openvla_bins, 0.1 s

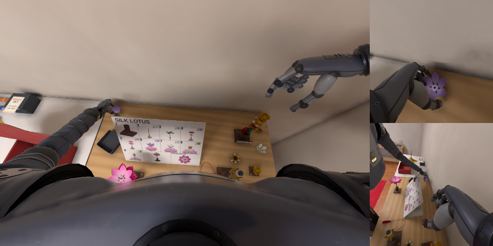R 255 -60 354, -29 63 72, -83 -54 14, 35, tips 15 12 125, 15 81 126, 6 44 74, -10 40 66, -22 39 59. L -458 -86 891, 28 20 94, 59 74 -33, 50, tips 15 -3 124, 15 -91 125, 6 -44 74, -10 -40 66, -21 -39 60. Base. Head 0 66. Camera 806, 0 -41 -91

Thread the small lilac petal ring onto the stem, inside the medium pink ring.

128 128 128 128 128 128 93 128 128 128 128 128 128 128 128 128 128 128 128 128 128 128 128 128 128 128 128 128 114 128 125 128 128 130 128 128 128 128 128 128 128 128 128 128 128 128 128 128 128
